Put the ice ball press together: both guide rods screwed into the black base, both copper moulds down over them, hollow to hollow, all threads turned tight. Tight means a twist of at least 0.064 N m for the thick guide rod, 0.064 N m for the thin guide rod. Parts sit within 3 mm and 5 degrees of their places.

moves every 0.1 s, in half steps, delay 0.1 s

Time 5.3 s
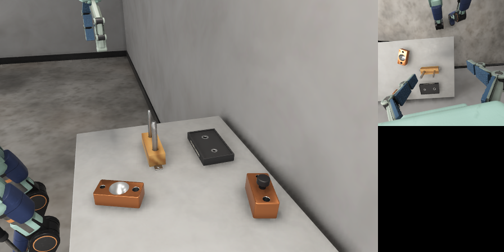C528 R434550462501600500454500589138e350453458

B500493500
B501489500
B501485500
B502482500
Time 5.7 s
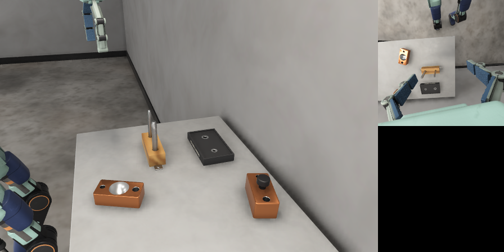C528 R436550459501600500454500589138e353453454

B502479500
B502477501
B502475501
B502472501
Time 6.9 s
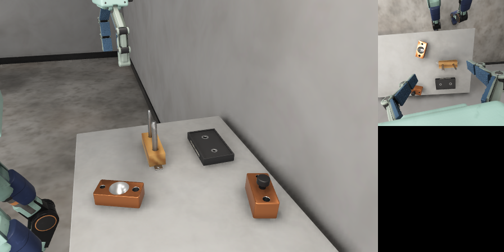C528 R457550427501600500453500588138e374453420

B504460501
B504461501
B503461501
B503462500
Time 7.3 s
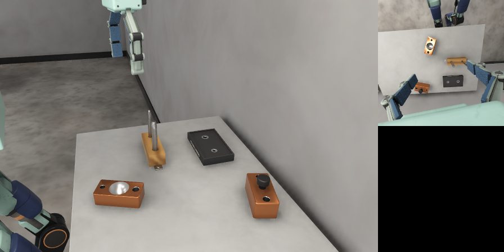C528 R467550412500600500453500588138e384453406

B503463500
B503464501
B503465501
B503467500
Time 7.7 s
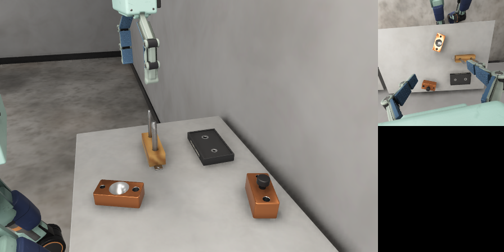C528 R475550399500600500453500588138e392453393

B503470500
B503472501
B502474501
B502476500
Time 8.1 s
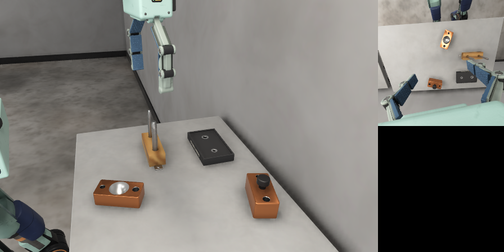C528 R482550388500600500453500588138e399453382

B502480500
B501483500
B501486500
B501489500
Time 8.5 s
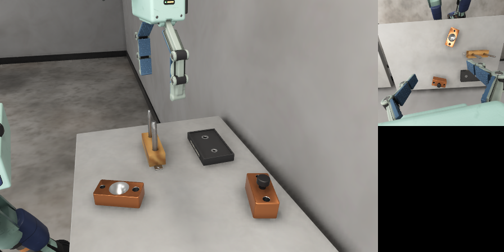C528 R487550381500600500453500588138e403453376

B501492500
B500495500
hold
hold
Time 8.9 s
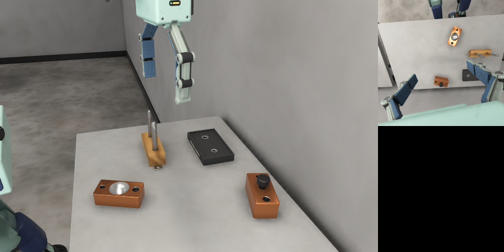C528 R488550378500600500453500588138e405453374

hold
hold
hold
R499492504500496500460
R497486515500490500460
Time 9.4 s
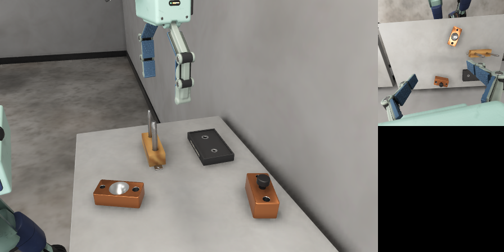C528 R488550378500600500453500588138e404453374

R491492537500476500460
R488508560500458500460
R484526577500438500460
R482540588500424500460
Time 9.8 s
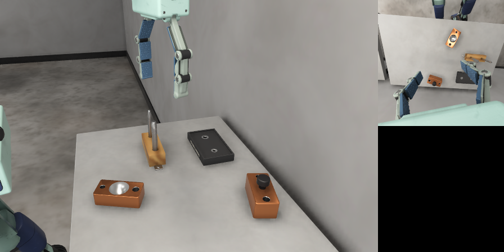C528 R486549388501600500433500574100e403453375

R482548588500420500460
R481554586500420500463
R481556586502420500500
R481558584502420500500
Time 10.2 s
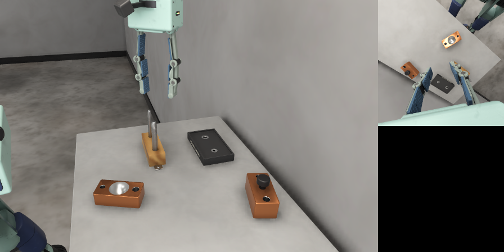C528 R482560407500600500403500522042e409454378

R482562581500420500500
R482564579500420500500
R484568577502418500500
R485570573502420500500
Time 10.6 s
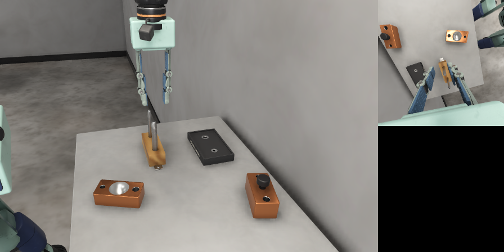C528 R478574425500600499407500463041e420458382

R487572562502428500500
R490570551502442500500
R492566530502464500500
R498560511502486500500
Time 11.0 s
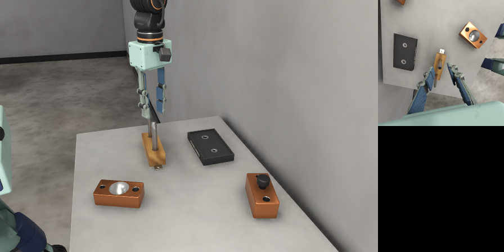C528 R476590437500600500436500423041e432464387

R500556500
R500552498
R500542498
R500528498
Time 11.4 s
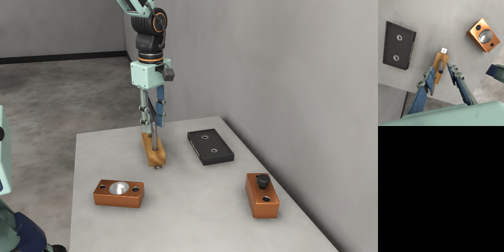C528 R475602438500600500438500421041e438469390

R500514500
hold
hold
hold
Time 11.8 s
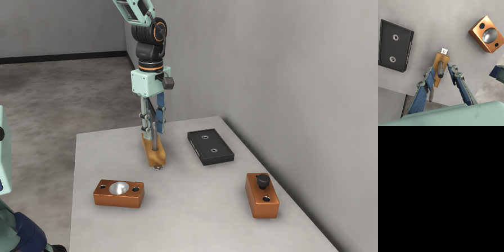C528 R475604438500600501438501421041e439469391

R500500500500500500486
R500500502500500498460
hold
hold
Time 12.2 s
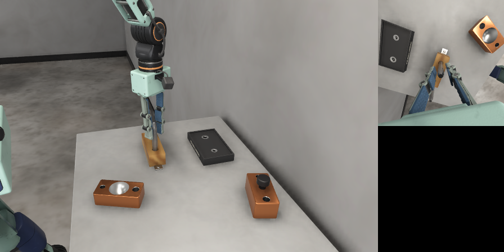C528 R475604438501600500438501421019e439469391

R502500500
hold
hold
R500498500
R500488500
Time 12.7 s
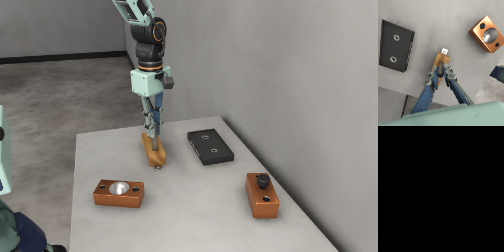C528 R476604438501600500438501421015e439469391

R500474500
R500456500
R502442502498498502500
R508434507498490502500
